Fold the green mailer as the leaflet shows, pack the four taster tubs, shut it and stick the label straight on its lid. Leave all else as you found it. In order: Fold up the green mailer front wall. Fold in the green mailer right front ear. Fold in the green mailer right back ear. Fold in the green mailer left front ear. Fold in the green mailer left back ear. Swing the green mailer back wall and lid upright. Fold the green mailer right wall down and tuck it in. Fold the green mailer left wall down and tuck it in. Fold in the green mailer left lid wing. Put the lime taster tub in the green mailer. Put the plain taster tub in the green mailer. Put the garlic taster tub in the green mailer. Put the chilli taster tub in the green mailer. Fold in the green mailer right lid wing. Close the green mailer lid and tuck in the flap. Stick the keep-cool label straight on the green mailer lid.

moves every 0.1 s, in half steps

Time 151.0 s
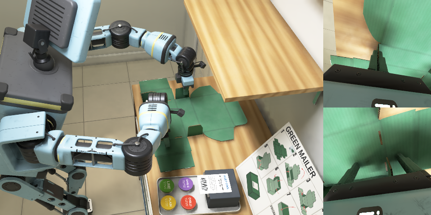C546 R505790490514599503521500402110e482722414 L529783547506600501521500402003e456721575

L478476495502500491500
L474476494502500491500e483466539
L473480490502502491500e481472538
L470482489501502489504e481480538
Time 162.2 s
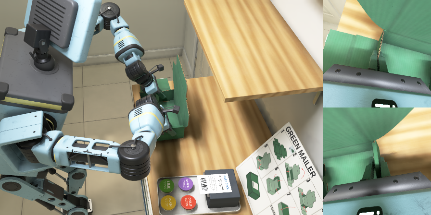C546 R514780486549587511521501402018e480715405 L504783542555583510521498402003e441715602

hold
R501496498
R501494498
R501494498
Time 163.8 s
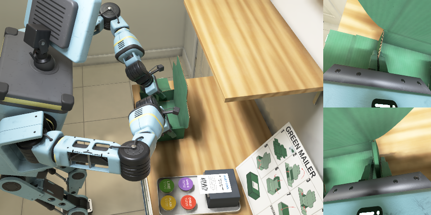C546 R514783486549587510520500402023e480716406 L504783542555583512521500402003e442715601

R500530500
R500524500500498500490
R501522498
R503522495
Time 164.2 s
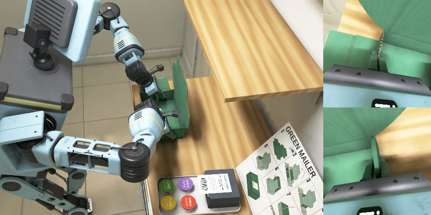C546 R514786486549586512521501402018e480718406 L504783542555583511521500402002e442715601

R501528496
R501534496496500501500
R501536496497500503492
R501534496497500503504
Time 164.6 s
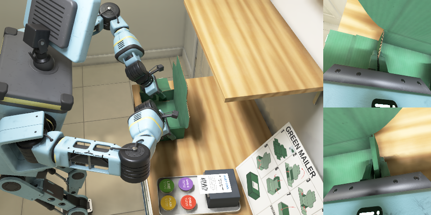C546 R514787486550586512521501402018e480719406 L504784542555583511521500402002e442715601

R501532496497500503490
hold
hold
hold
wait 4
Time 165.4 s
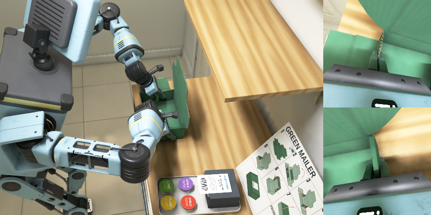C546 R514788486550586512521501402016e480720406 L504784542555582511521500402002e442715601

R504502501500500500500
hold
R503502503500498498493
R500504502499498496494
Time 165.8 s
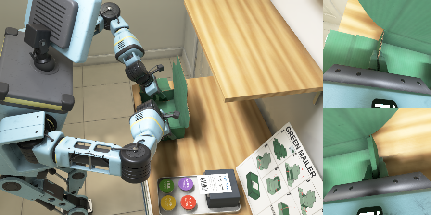C546 R515787486549587511520501402011e480719406 L504784542555583512521500402002e442715601

R500500500500500500494
R500500500500500500494
hold
hold
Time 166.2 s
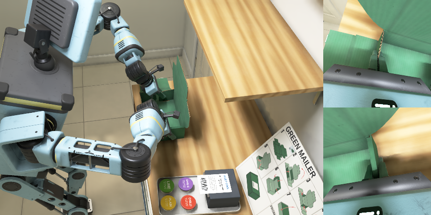C546 R515787486548587510519501402010e480719406 L504784542555583512521500402002e442715601

R500500502
R500500502502498500510
R500500502502498500504
hold
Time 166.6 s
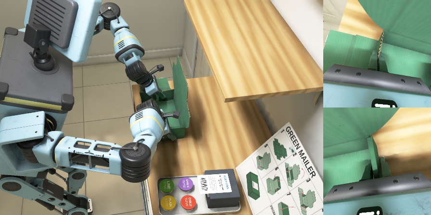C546 R515787486548587510519501402019e480719406 L504784542555583512521500402002e442715601

hold
R500510498500498500500
R498526499498496499500
R497532497
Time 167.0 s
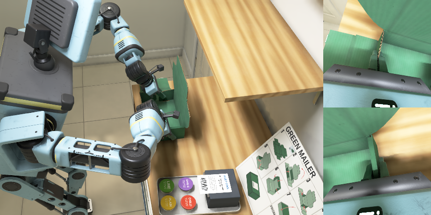C546 R515788486549587511520501402014e480719406 L504783542555583512521500402002e442715601

R497532497
hold
hold
R499528496
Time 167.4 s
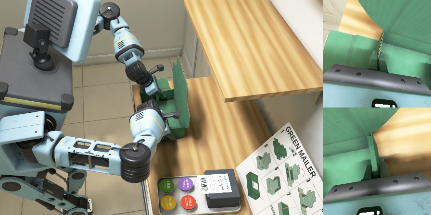C546 R514788486547588511521501402014e480720407 L504784542555583512521500402002e442715601

hold
R501528496499498494486
hold
hold
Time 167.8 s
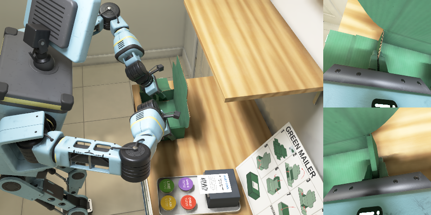C546 R514789486547588510520500402011e480720407 L504784542555583512521500402002e442715601

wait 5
R502502500500500500500
hold
R502502501
hold
R500500500500500500500
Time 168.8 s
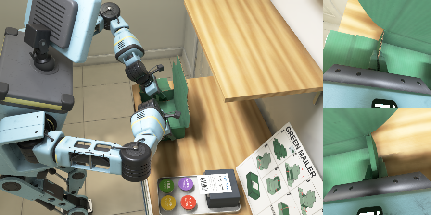C546 R514788486546589508519499402009e480719407 L504784542555583512521500402002e442715601

hold
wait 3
R502500500500500500510
R502500500500500500505
hold
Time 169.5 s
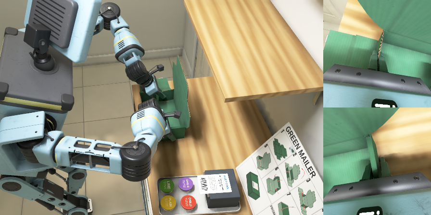C546 R514788486546589508519499402019e481719407 L504783542555583512521500402002e442715601

R500504500
hold
hold
hold
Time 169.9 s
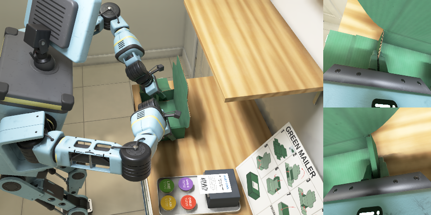C546 R514788486545589508519499402014e481719407 L504783542555583512521500402002e442715601

hold
R502512500501498498500
R500524500502496493500
R500530498502496493500
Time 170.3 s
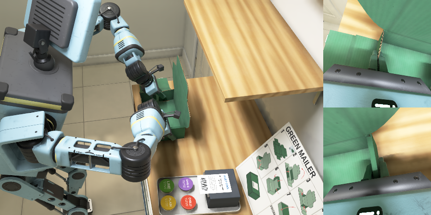C546 R515788486547588509520500402014e480720407 L504784542555583512521500402002e442715601

R497530497
R497530495
R497530497
R499530496
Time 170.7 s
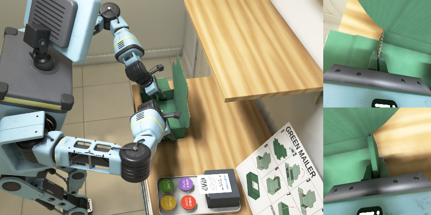C546 R515789486546588510521501402015e480720407 L504784542555583512521500402002e442715601

R499530496
R499530496500498492486
hold
hold
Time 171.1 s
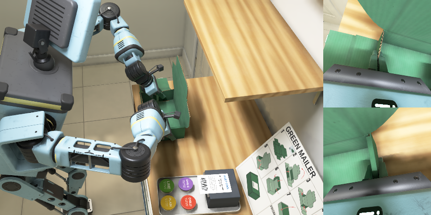C546 R515789486546588509520500402010e480720407 L504784542555583512521500402002e442715601

hold
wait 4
R500522500 L502506501500500502513
R500514500 L502504500500500500528
R500506500 L502500500
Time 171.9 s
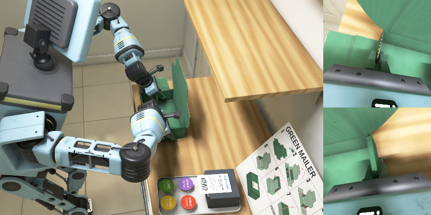C546 R514789486546588510521500402010e480720407 L504784542555582512521500402018e442715601

R501500498 L502488500
R503498497500500494500 L500456502
L500426506499500502494
L496424524492504508500
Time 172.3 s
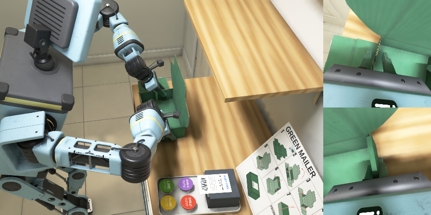C546 R515788486548587510521499402010e480720406 L504775543555583511521499402027e440710602

L491442546485506516488
R502502501508500500500 L488460567479508524500
R502502500515500501500 L485472580474512529493
R503502497515500501500 L482478585471512532500
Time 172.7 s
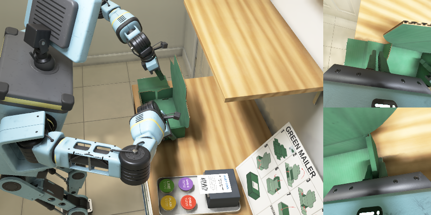C546 R515788486547587514521505402009e480720404 L501764556541591495515488402005e427707615

R503502497515500501500 L480480587473512531495
R504500499516500500500 L481486589477510524500
R505500497516500500500 L481496589479508515500
R505500497515500501500 L483510582483506508500e455516526
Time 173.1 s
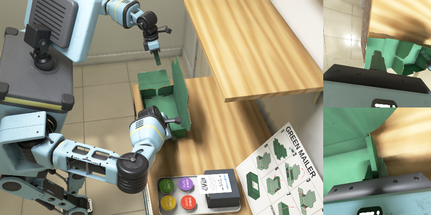C546 R515788485546586523521514403009e478722398 L497761573524594476512473404000e415711623

R503500497515500501500 L487524571488504503500
L494542543489502499500
L499558511491502498500
L501564489491502498500
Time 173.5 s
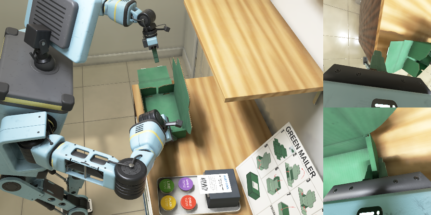C546 R516787485546584529521522405009e477724395 L495767585522591466509463407000e410716626

L504560474489502499500
R502500500502500500500 L506546459487502499500
R502500501500500500500 L508532451487502497500
R500504502493500498500 L506516459491502498500
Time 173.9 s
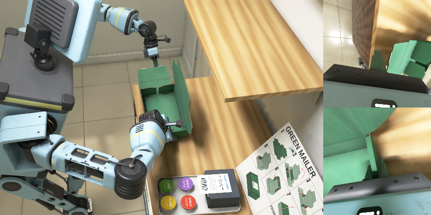C546 R516787485546584529521522405009e477724395 L496778579523588458507456411000e412722625

R499508502484500496500 L503504472494500500500e509498496
R499510502481500497500 L503500479494500500500
R499512502480500495500 L503502481496500499500
R499514502482500494500 L503502481496502499500
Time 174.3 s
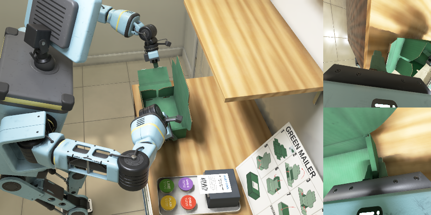C546 R516788485546587517521508402009e479721402 L497780572523585453507451413000e414722624

R499514502484498494500 L504500476494502500500
R498514500490500492500 L509500461487502497500
R500512500496500493500 L511502444478504495500
L510502440478504495500
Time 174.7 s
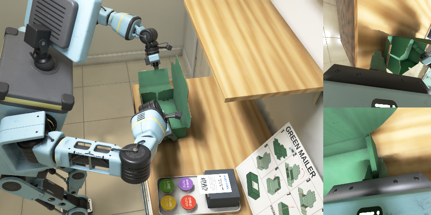C546 R516788485547588510521500402009e480720406 L498780566524581446504444417000e416725623

L512500448483502496500
L506498468489502499500
hold
L502500500
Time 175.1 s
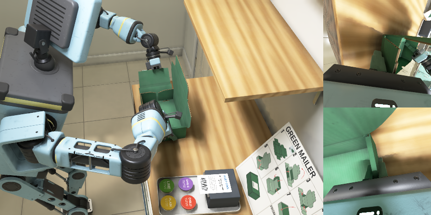C546 R516788485547588510521500402009e480720406 L500780557524574437502435424000e418727622

hold
L501500498502500500511
L499494488506496500500
L497488478513492501530e509472496
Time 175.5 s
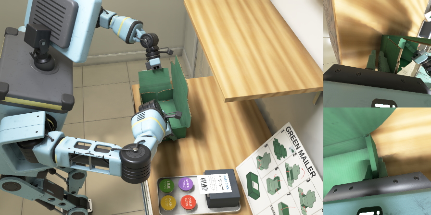C546 R516788486547588510521500402009e480720406 L500779556525576440504438422017e418726622

L498490476517494504500e517464492
L503494481521496503525
R500514498 L503496489522496505500
L502486493519496503515
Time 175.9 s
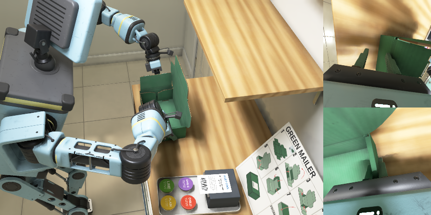C546 R516788486547588510521500402009e480720406 L500777552525585453509450414055e423719619

L501464498513498501500
L502442500504500501500
L504446484
L508468465
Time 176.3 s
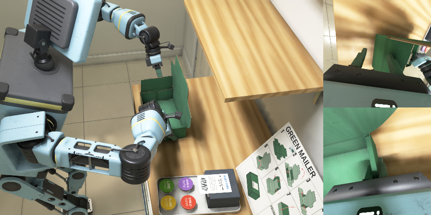C546 R516788485547588511521501402009e480720406 L500768551524587457509454412058e424714618

L510492456
L510508456502500500504
L507520463506500500500e527490477
L504524468510498500503
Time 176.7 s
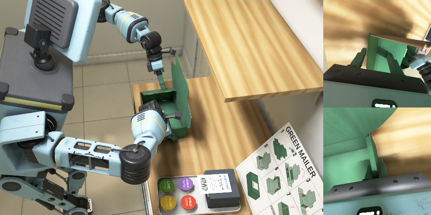C546 R516788485547588510521501402009e480720405 L502769542524588460510457410063e430713613

L506524474514498497500
L504526476517498496495
L502526483523496492500
L500526490524494490500
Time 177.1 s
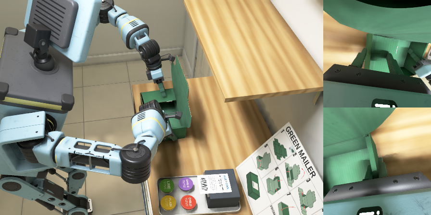C546 R516789485546588510521500402009e480720406 L503774538530592474511470405058e435710608

L500516494515496494500
hold
L500502502502500500500
L500502502
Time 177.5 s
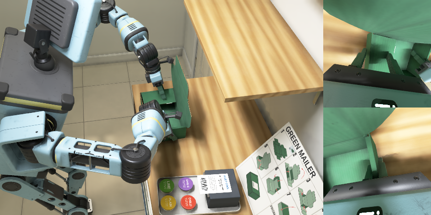C546 R516788485546588510521500402009e480720406 L503775537532592479511474404058e437708606

hold
L500504502502500500493
L500514502513496495500
L499526502526492487483
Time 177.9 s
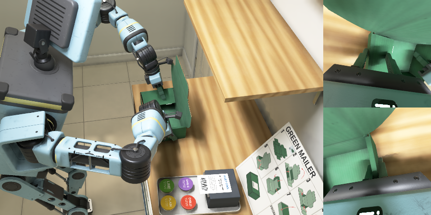C546 R516789485546588510520500402009e480720406 L503777538535592486513480403046e438708605

L497532505531490484500
L495534505529490485488
L496530509525492484500
L496524507517496485490e514502482
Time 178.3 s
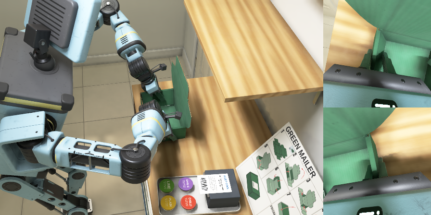C546 R516789485546588510520500402009e480720406 L502782540548588508519498402025e442707599

L495514514509498494480e503498495
L495506514502500500490
L495504514500500502490
L499502511503500503490
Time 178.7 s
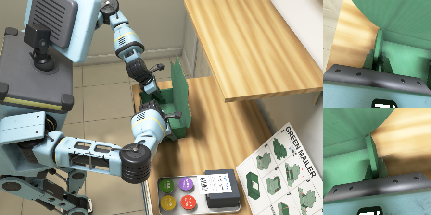C546 R515789486546588510521500402009e480720406 L501782541550586508519498402021e442706599

L500500508505500503490
L502500508504500501490
L502498508
hold
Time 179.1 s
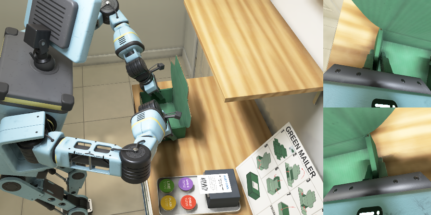C546 R515789486546588510521501402009e480720406 L501782541549587508520498402018e441706600

hold
hold
L501498506
L501494506
hold
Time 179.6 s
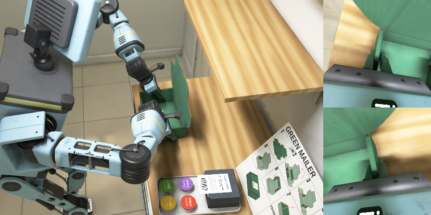C546 R515789486546588511521501402009e480720406 L501781541549587508520498402018e441705600

hold
hold
L501498506
L501494506
hold
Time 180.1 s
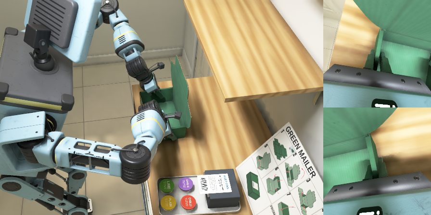C546 R515788486547588511521501402009e480720406 L501780541549587509520499402016e441705599

L501498506504502499490
hold
L501500506502500501500
L501500504502500501492
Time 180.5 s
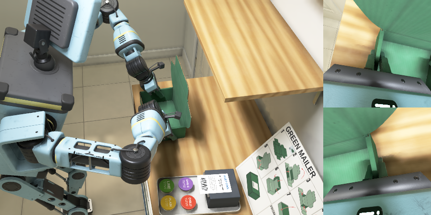C546 R515788486547588511521501402009e480720406 L501780541549587509520499402014e441705599

L501500504502500500493
L501500504502500500493
L501500504502502500494
hold
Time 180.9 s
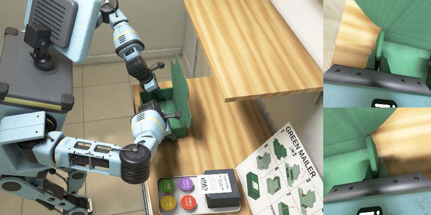C546 R515788486547588511521501402009e480720406 L501780542549587508519498402011e441705600

L500500502
L500502502504500499510
L500512502
L500522498
